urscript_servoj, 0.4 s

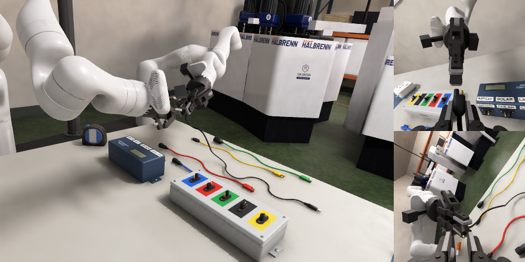R joints -5 48 2 76 -71 93 -118, 594 -97 195, -11 96 -27, 45 -19 -87, 22. L joints -32 66 -78 108 15 -2 79, 581 -21 169, 34 -89 -29, -90 -21 -39, 15. Camera 1032 -620 383, -53 77 -35, 80 59 9
servoj([-0.0912, 0.8389, 0.0345, 1.3343, -1.2367, 1.6153, -2.0540]) # right
rq_move(190) # right
servoj([-0.5522, 1.1530, -1.3587, 1.8871, 0.2571, -0.0280, 1.3802]) # left
rq_move(209) # left

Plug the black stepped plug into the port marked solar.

servoj([-0.1653, 0.8318, 0.0452, 1.2444, -1.2063, 1.7176, -2.1167]) # right
servoj([-0.5015, 1.1905, -1.3046, 1.7594, 0.2400, 0.2635, 1.3474]) # left
rq_move(255) # left
